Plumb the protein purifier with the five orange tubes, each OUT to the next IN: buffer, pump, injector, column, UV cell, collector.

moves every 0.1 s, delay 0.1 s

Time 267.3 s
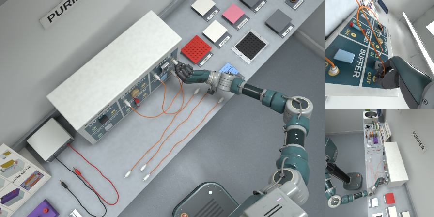C575 R517818390430500572433466435000t515538625i523552624m505546614r490540566l479539560e629792329

R495498504t499500497
R494498505t499501496
R494498505t499503497m499506507
Rt499506498m498510508
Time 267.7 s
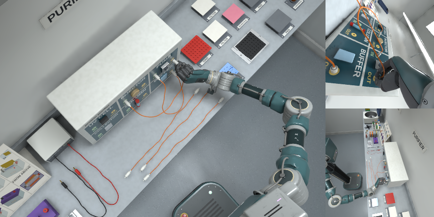C575 R517818390430500572433466434000t515535623i523551624m505542612r490540566l479539560e628792330

Rt500509500m497515510
R494498503
hold
hold
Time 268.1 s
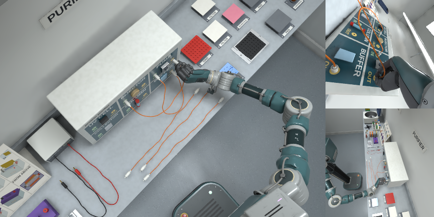C575 R517818390430500572433466435000t515538624i523553624m505544613r490540566l479539560e628792330

hold
Rm501505506
hold
Rm501505506
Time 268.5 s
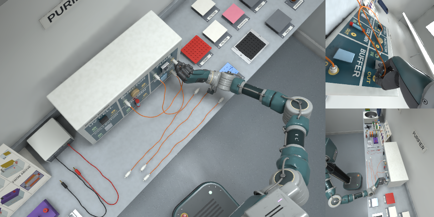C575 R517818390430499572433466434000t515538624i523553624m505545614r490540566l479539560e628793330

Rm501507507
Rm500510508
Rm499512509
hold
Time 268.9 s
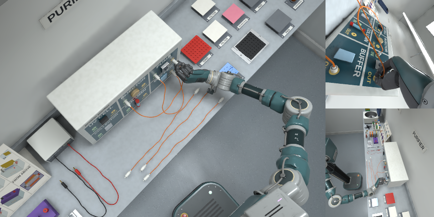C575 R517818390430500572433466435000t516538625i523553624m505544613r490540566l479539560e628793330

R492497504
R491497504m499507507
R490497505m499509507
R490498506m499511508
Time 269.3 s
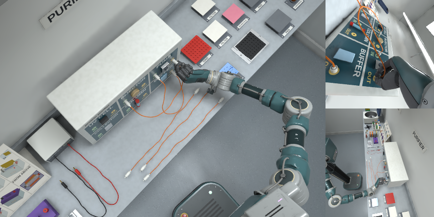C575 R517818390430500572433466435000t516538625i523553624m505544613r490540566l479539560e628793330

R490498506m499514509
R491498506m499516510
Rm499517510
hold
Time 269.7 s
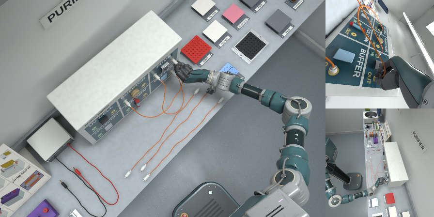C575 R516818390430500572433466435000t516538625i523553624m505545612r490540566l479539560e627793330

hold
hold
hold
R492498508
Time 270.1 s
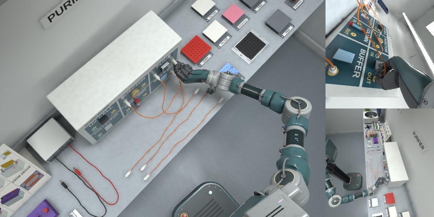C575 R516818390430499572433466434000t515539624i523553624m505547612r490540566l479539560e627793330

R491498508
R491499509
R490499510
hold
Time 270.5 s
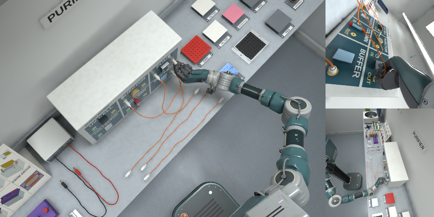C575 R516818390430499572433466434000t515539624i523553624m505547612r490540566l479539560e627793330

hold
Rm500498503
Rm500495502
Rm500493501
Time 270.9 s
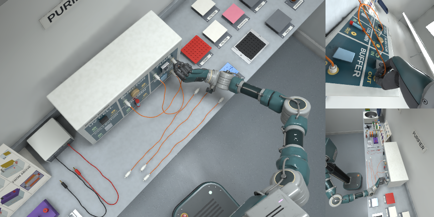C575 R515818391430499572433466434000t515539624i523553624m505547612r490540566l479539560e626793330

Rm500496502
Rm500501505
Rm500506507
hold
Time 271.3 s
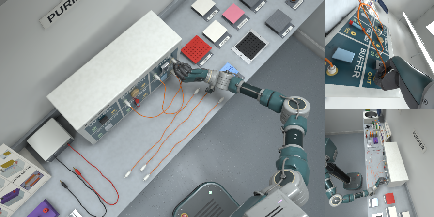C575 R515817391430500572433466434000t516536625i523551624m505541611r490540566l479539560e626793330

hold
Rt499492500i501509501m499510509
Rt499481498m498514510
Rt500482498i500509500m497516510
Rt499483498i500509500
Rt499494500i501511500
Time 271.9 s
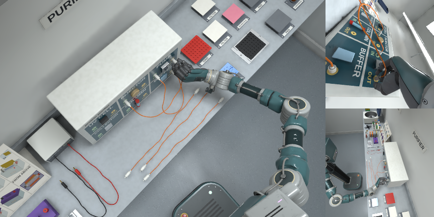C575 R515817391430500572433466435016t515520623i523560624m505542610r490540566l479539560e626793330

Rt499500501i502509501m498516510
Rt500504501m500516510
Rm501516510
Rm502513509
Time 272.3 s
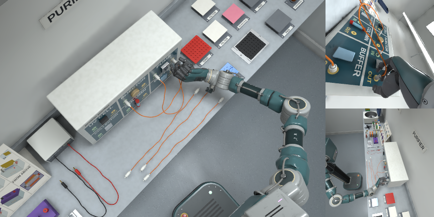C575 R515817392430499572433466435024t514518624i525570625m505545610r490540566l479539560e626793330

Rm501511509
Rm500509508
Rm499507507
R494500502m499505507
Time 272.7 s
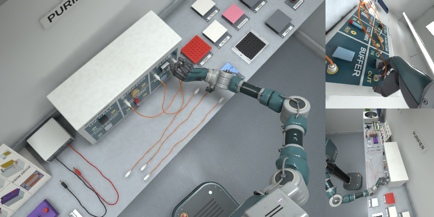C575 R515817392430499572433466434023t515519624i525570625m505545609r490540566l479539560e626793330

R500500497m499504506
R509500489
R524501480502500497500m498505507
R538503473505500492500m499503505
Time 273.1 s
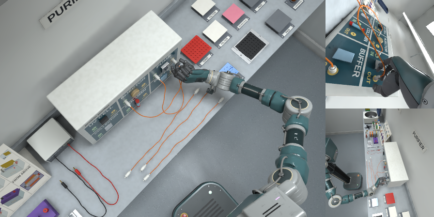C575 R519818388430500572432467434025t515519624i525570625m504549616r490540566l479539560e632791328

R541511473508500485500t500501500i499500500m500501504
R534521478511500478500t499502500i497501500m501502504
R519529487513500475500t500503500m501502504
R505533494513500474500m500503504
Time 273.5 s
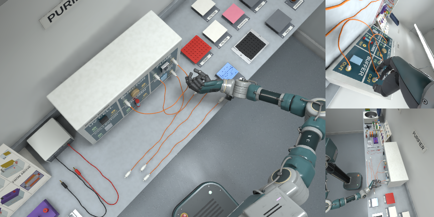C575 R534827380432509573426499432025t514521624i523571625m504552621r490540566l479539560e646782324

R492535500512500475500i499500500m500503504
R484534504512501476500
R478530511510501480500
R475525515507500485500
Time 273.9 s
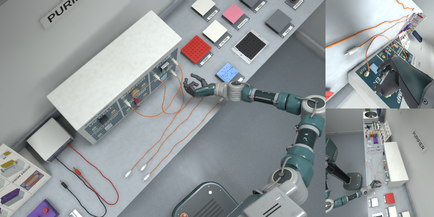C575 R528842382438518576432535436026t514522624i522571625m504555625r490540566l479539560e638783329

R478519515504500491500
R485513511
R493507505
hold
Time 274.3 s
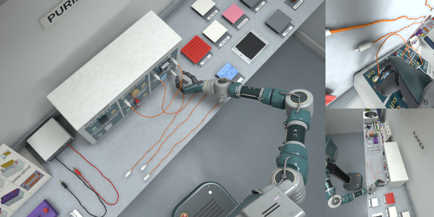C575 R521848388440520577435542437025t514522624i522571625m504555625r490540566l479539560e628784333

hold
hold
hold
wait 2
R499501500
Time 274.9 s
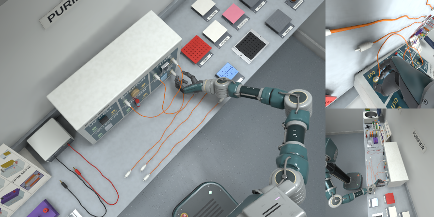C575 R521849388440521577434542437025t514522624i522571625m504555625r490540566l479539560e628784333

R498502501
R497501502
R496500503
R495499504m500503502
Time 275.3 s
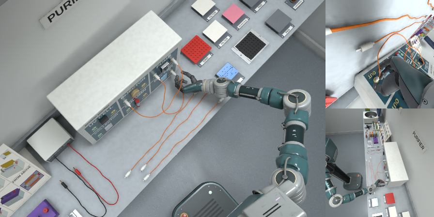C575 R520849388440521577435542437024t514522624i522571625m504552624r490540566l479539560e626785334

R495500505m499505503
R496501503m499506503
R497500503m499510505
R496500504m499513506
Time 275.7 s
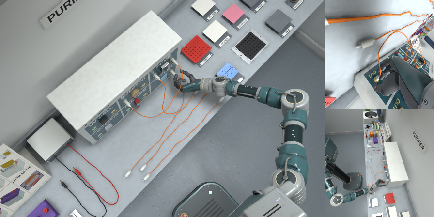C575 R519849390439520577435542437024t514522624i522571625m504551624r490540566l479539560e624785334

Rm500514506
R497500503m500516507
Rm501517507
Rm500517507
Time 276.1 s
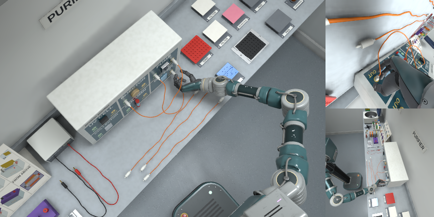C575 R519849390439520577435542437025t514522624i522571625m504553624r490540566l479539560e624785334

Rm500517507
Rm498517506
Rm497517506
Rm496516506
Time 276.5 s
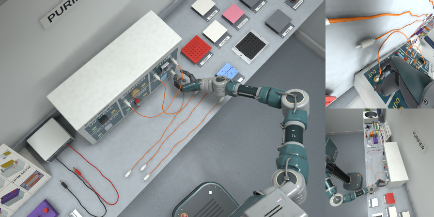C575 R519849390439520577434542437025t514522624i522571625m504554624r490540566l479539560e624785334

Rm496514506
Rm498512506
R498500500m500511506
R501500497m502510505
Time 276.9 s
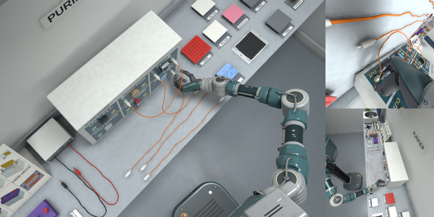C575 R519849390440520577434542437025t514522624i522571625m503554624r490540566l479539560e625785334

R502502496m503509505
R502504497m503508505
R501504499m502507504
R499504501m500507504
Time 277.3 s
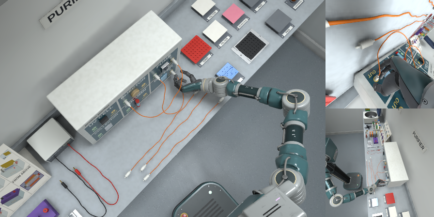C575 R519849389439520577434542437025t514522624i522571625m505554626r490540566l479539560e625785334

R498504503m498508503
R497504505m496509502
R496503506m495510502e492498504
R494502506m496511503e491497504
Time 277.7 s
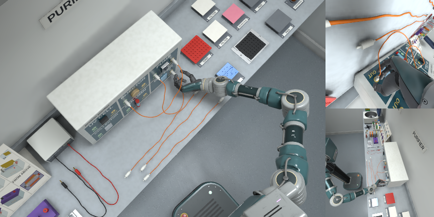C575 R519849390439520577435542437025t514522624i522571625m503553624r490540566l479539560e624785334

R494501506m498512505
R494501506m501511506
R494501505m502509506
Rm503507505
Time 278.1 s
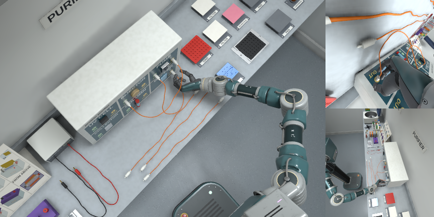C575 R518849390439520577435542437024t514522624i522571625m503552622r490540566l479539560e623785335

Rm503507505
Rm502507505
Rm501509506
R498502507m498511506
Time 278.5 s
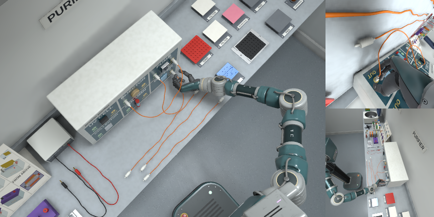C575 R517849390439520576435542437023t514522624i522571625m506549621r490540566l479539560e622785335

Rm497512507
Rm496514507
Rm495514507
Rm495515507
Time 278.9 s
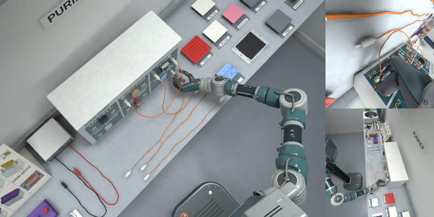C575 R518849390439520577435542437023t514522624i522571625m503550621r490540566l479539560e623785335

Rm497514507
Rm501513507
R498500503t500489499i494514495m502496490
R504499496t501489493i494509485m503490461
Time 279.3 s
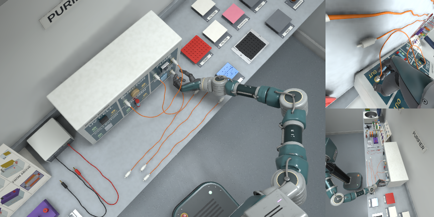C575 R518849390439520577435542437027t514520624i521574624m504552620r490540566l479539560e623785335

R513498486499502500500t501495485i495503484m502491454
R522494476499505501500t501500484i499495488m501499468
R526492472498507502500t501504489i501491496
R525492472497508503500t501509495i501494499
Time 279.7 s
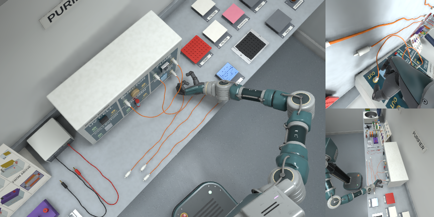C575 R526848383444521580430540440027t516516608i516574608m506544575r490540566l479539560e635787329

R520494477496510504500t501510498i501495500
R517495482496512504500t500504499i500497500
R516495484496513504500
R517494486496515504500t500499500e517524470
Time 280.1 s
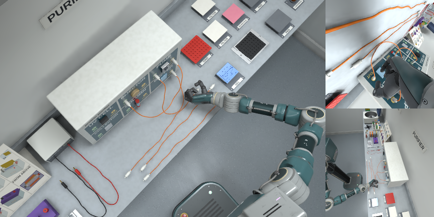C575 R535846375457524587419532451017t517524606i517568608m506544574r490540566l479539560e646797317

R514495489494520505500t500502500
R511495493492525507500t500499500i500499500
R510496495491528508500t501503500i501495499m500500498r500500499l500501499
R509496496491528508500t501500500i500499500m500499500r500501500l500501500
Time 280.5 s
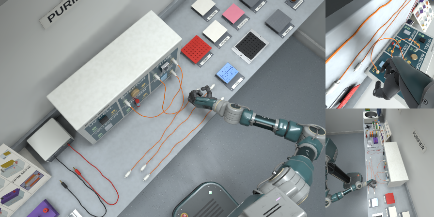C575 R541844373481531593406521473017t517524606i517568608m506544574r490540566l479539560e648807306

R506497497491528509500t501505499i501497499m500500499r500500499l500500499
R503499499492528509500t500501500i500502500m500500501r500500501l501500500
R500504500491528508500
R496506501491528508500i499502501
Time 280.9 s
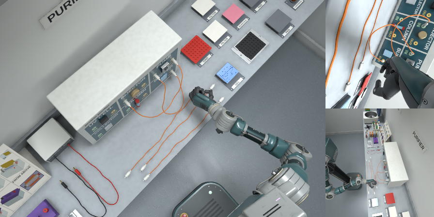C575 R546845372518546587402506518013t517527606i518567607m506543574r490540566l479539559e632830288

R493508503491528508500
R492510504491527507500
R492513506492524507500
R492517507494521506500e460505500
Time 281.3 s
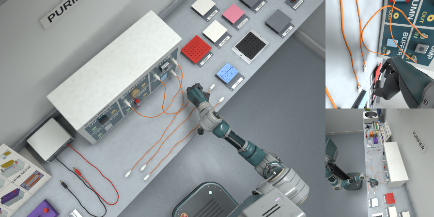C575 R545851374543561567416501554014t517526606i517567608m506543574r490540566l479539559e608838281

R493520507497513503500e478500504
R494519506499504501500e491499504
R497512503
hold
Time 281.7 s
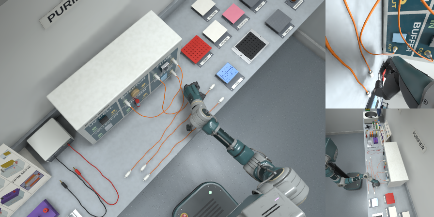C575 R543859377549564559423500563014t517526606i517567608m506543574r490540566l479539559e602838282

hold
hold
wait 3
R500507499500500501500
R500515499500500502500
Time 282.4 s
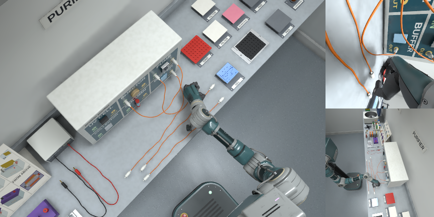C575 R543859377548564560422500563014t517526606i517567608m506543574r490540566l479539559e602838282

R500517498
R500513498
R499507498
R499502499
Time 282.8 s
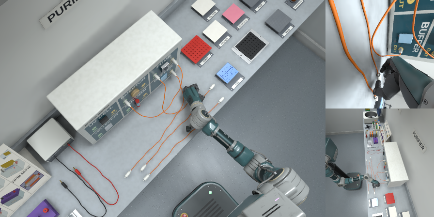C575 R543865377547565559422499563014t517526606i517567608m506543574r490540566l479539559e602839280

R500500499
hold
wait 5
R500499500
hold
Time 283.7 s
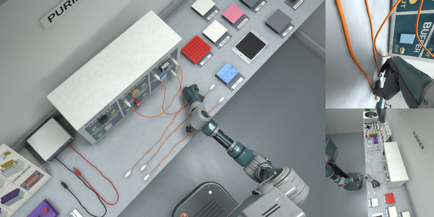C575 R543866377547565559422499563014t517526606i517567608m506543574r490540566l479539559e602839280

hold
hold
Rt500505500i500495500
hold
Ri501495500
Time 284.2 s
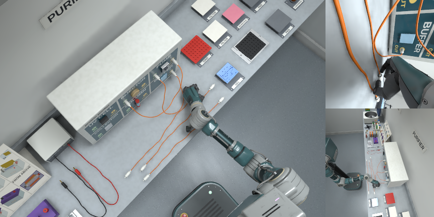C575 R543866377547565559422499563009t517530606i518564608m506543574r490540566l479539559e602839281

Ri501495499
Rt500501500i501495500
Rt500502500i500495500
Rt500503500i500495500
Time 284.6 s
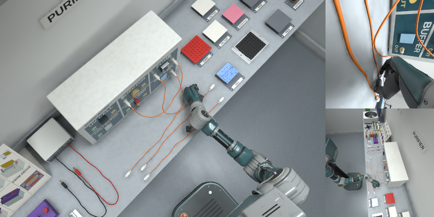C575 R543866377547565559422499563004t517532606i518559608m506543574r490540566l479539559e602839281

Rt501500500i500499499
Rt501502498i501497497m500500499r500500499
Rt501506497i501493496m500500497r500500497l500500497
Rt501509496i502492496
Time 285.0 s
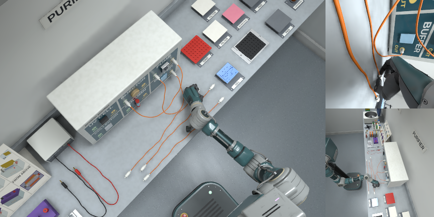C575 R543866377547565559422499563003t518533606i518558607m506543573r490540565l479539559e602839281

Rm500500497r500500497
Rt500509496i502490495m500500497r500500497l501500498
Rm500500497r500500497l501501498
Rm500500497r500500497l500501498
